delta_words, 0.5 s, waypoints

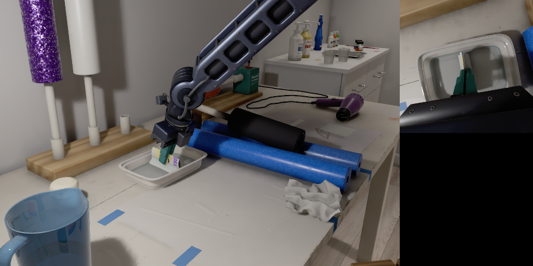R -94 415 899, -30 92 25, 63 0 77, 2. Camera 456, 0 36 93, 100 0 0

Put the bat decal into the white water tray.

R left 1 down 25 tipaway 0 open 27
